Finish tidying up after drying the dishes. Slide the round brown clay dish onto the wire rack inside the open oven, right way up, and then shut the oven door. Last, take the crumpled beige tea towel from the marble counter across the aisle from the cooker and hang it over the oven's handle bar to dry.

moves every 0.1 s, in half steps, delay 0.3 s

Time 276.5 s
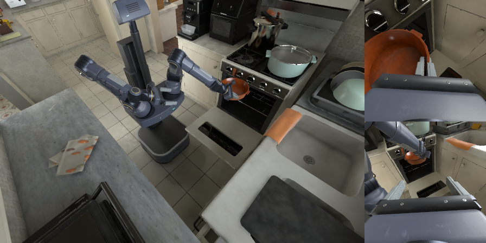C551 R479672439588537531532505405110e362621452 L592715477577563511496522403006e486631476

R499542501e503540500 L499538501e497544497
R499540501e501540501 L499536501e499542499
R499540501e501540499 L499538501e499542499
R499538501e500540500 L497536503e497540500
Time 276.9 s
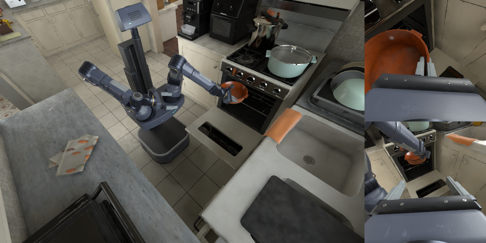C551 R479681439588537531532505405110e362631452 L592724477577563511496522403006e486640476

R499540501e500540500 L497536503e497542497
R499538501e500542500 L499534501e497540500
R499542501e501542499 L499538501e499544499
R499542501e500542500 L499540501e497544497
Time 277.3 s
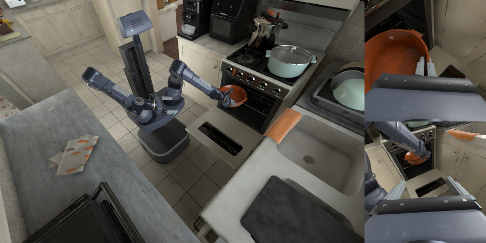C551 R479690439588537531532505405110e362639452 L592733477577563511496522403006e486649476

R499540501e500542500 L497538503e497544500
R499538501e500542500 L497536503e497542500
R499540501e500542500 L497536503e497542500
R499540501e501540499 L499538501e497542497
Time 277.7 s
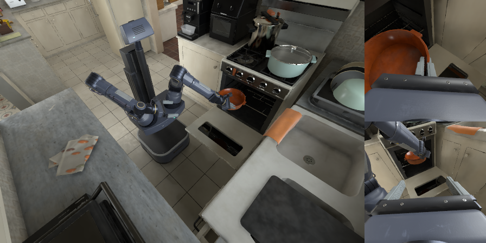C551 R479699439588537531532505405110e362649452 L592743477577563511496522403006e486658476

R499540501e501540499 L500536503e497542497
R499542501e501542499 L499538501e497544497
R499540501e500542500 L499536501e497542500
R499538501e499542501 L499534501e497540503
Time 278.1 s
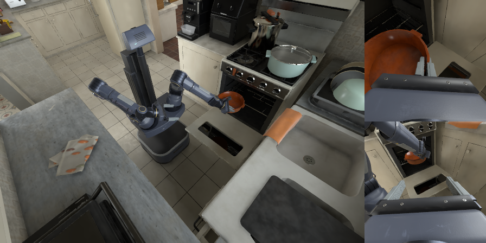C551 R479708439588537531532505405110e362658452 L592752477577563511496522403006e486667476

R499530501e497542503 L499528501e496534507
R499524501e497536503 L499522501e496528507
R499518501e499526501 L499516501e497522503
R499512501e501512499 L497508503e497516497
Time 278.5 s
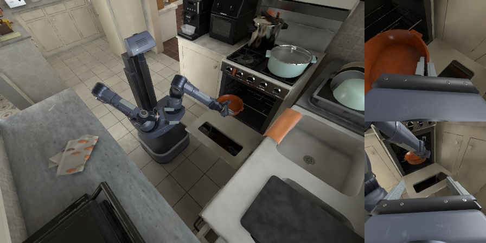C551 R479717439588537531532505405110e361667452 L592760477577563511496522403006e486676477

Le497510494
hold
hold
L523502522
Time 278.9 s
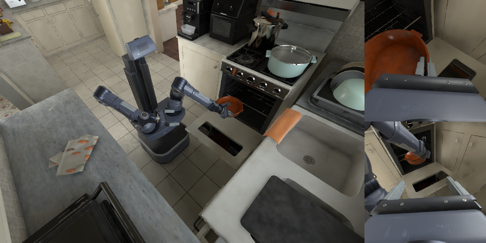C551 R479720439588537531532505405110e361671453 L592764477577563511496522403006e486679478

L550506544
L569510561
L577510567
L585512573
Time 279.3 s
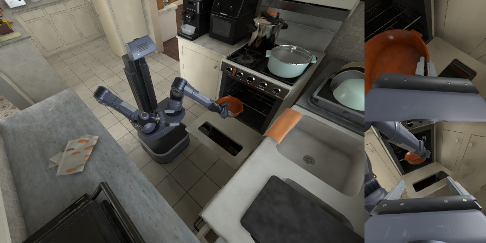C551 R479720439588537531532505405110e361671453 L596764480577562511496522403006e491680478

L583512575
L578510572506498500500
L576508571
L570506568
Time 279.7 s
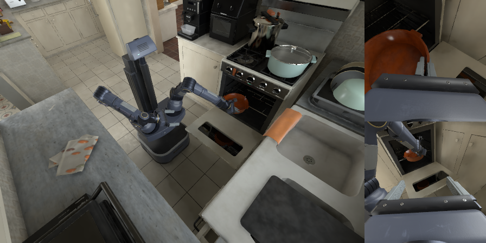C551 R479720439588537531532505405110e361671453 L613768494577563511496522403006e509682483

L566506567
L563506564
L563506564
L559504563
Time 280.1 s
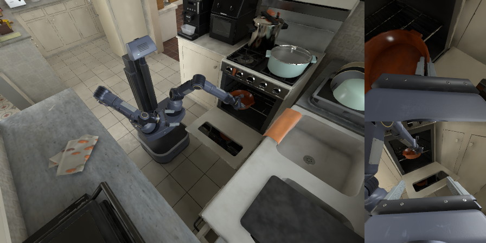C551 R479720439588537531532505405110e361671453 L629771509577563511496523403006e525685496

L554502556e547520582
L551500553e541522579
L547496546e534524567
L544494544e528526558
